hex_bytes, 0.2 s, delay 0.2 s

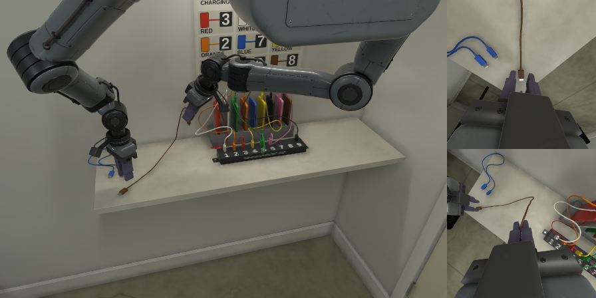R -106 522 965, -43 87 25, 49 0 87, 6. L -304 671 854, 0 100 0, 72 0 -69, 25. Base. Camera 1514, 1 56 83, 100 -1 0

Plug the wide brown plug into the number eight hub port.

800800800800800800FFF79B81484E8017FF76DBBD800800800
